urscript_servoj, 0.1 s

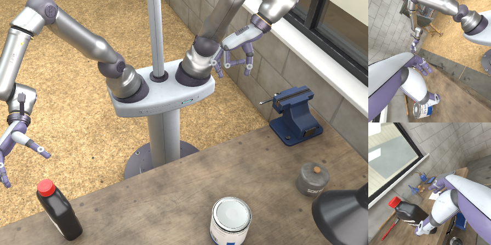R joints 50 8 103 107 33 -56, 495 -552 1068, 87 39 -31, 41 -91 0, 106, tips 17 -12 136, 28 114 137, 5 115 138, -18 115 134. L joints -25 21 56 17 90 -87, 459 101 1198, 29 -9 -95, 29 96 0, 66, tips 16 -10 137, 26 -92 138, 5 -93 138, -11 -30 88. Camera 1166 -329 1881, -62 24 -75, 35 94 0
servoj([0.8789, 0.1438, 1.7949, 1.8648, 0.5820, -0.9748]) # right
rq_move(0) # right
set_thumb([0.017, -0.012, 0.136]) # right
set_index([0.028, 0.114, 0.137]) # right
set_middle([0.005, 0.115, 0.138]) # right
set_ring([-0.018, 0.115, 0.134]) # right
servoj([-0.4326, 0.3724, 0.9856, 0.2991, 1.5727, -1.5157]) # left
rq_move(95) # left
set_thumb([0.016, -0.010, 0.137]) # left
set_index([0.026, -0.092, 0.138]) # left
set_middle([0.005, -0.093, 0.138]) # left
set_ring([-0.011, -0.030, 0.088]) # left

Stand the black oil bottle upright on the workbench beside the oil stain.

halt
